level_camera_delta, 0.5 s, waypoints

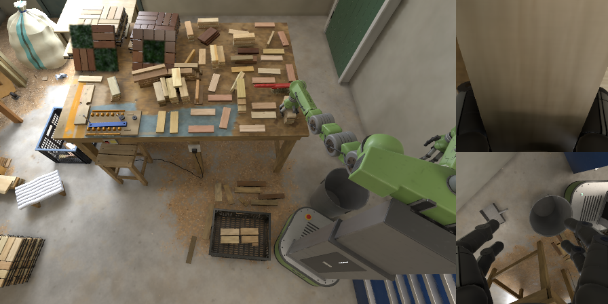R 1089 1156 585, 0 100 0, -55 0 -83, 90, tips 18 -53 147, 18 53 147, -18 53 147, -18 -53 147. L 417 1325 959, 0 100 0, -100 0 -3, 47, tips 18 33 146, 18 -30 146, -18 -31 146, -18 32 146. Base. Camera 2091, 1 89 45, 100 -2 0

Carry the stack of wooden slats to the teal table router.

R500500501500500500501t500499500i500501500m500501500r500499500 L501439500500500500483t500484497i500518495m500520495r500480495 B500500500
